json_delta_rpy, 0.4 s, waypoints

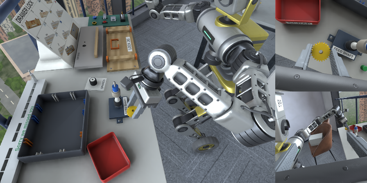R 343 -206 335, -10 99 -7, 99 10 -4, 110. L 496 327 107, 40 8 -91, 21 -98 0, 40. Base. Camera 520 637 564, -8 -64 -76, -99 14 -1

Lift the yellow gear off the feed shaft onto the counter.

{"right": {"position": {"x": -0.1, "y": 0.1, "z": 0.0}}, "left": {"position": {"x": -7.7, "y": 11.8, "z": -79.0}, "rotation": {"roll": 0.2, "pitch": -0.1, "yaw": 2.4}, "grip": 0.29}, "base": {"forward": -0.3, "left": 0.0, "turn_left": 0.0}}
